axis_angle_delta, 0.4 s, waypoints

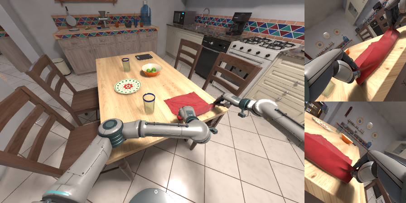R 602 -455 61, 42 20 -89, 81 36 46, 0, tips 17 47 121, 21 60 122, 4 50 124, -13 49 120, -28 51 106. L 511 -219 57, 45 -3 -89, -89 6 -45, 0, tips 16 -41 122, 20 -52 120, 4 -49 124, -13 -48 120, -28 -50 106. Camera 132 -3 540, 73 -3 -69, -4 -100 0

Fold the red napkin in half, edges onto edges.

right position: 4.6 2.3 3.4; rotation: -0.35 0.86 -0.37 13.9; thumb: -0.1 1.0 -0.5; index: 0.0 -0.4 -0.1; middle: 0.0 -0.6 -0.3; ring: 0.0 0.0 0.0; little: 0.0 -0.1 0.0
left position: 4.8 2.4 3.3; rotation: 0.06 0.99 0.09 14.8; thumb: 0.1 -1.4 -0.6; index: 0.0 0.6 -0.2; middle: 0.1 0.5 -0.3; ring: 0.0 -0.1 0.0; little: 0.0 0.0 0.0
